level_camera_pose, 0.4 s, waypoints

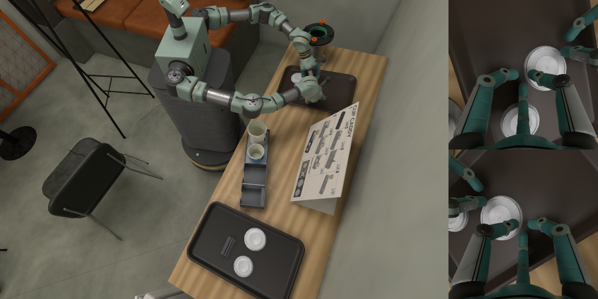R 337 1100 833, 35 85 39, 7 39 -92, 19, tips 0 -18 147, 16 9 146, -15 9 146. L 340 1101 946, 32 85 -41, -12 -39 -91, 20, tips 0 18 147, 15 -9 147, -16 -9 146. Base. Camera 1130, -13 89 44, 99 15 0
R584775458535585539507539408019t500500500i500500500m500500500 L585775487532585459488461409020t500500500i500500500m500500500 B500500500

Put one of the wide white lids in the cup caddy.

R584777458535585539507539408020t500500499 L585777487532585459488461409020t500500499
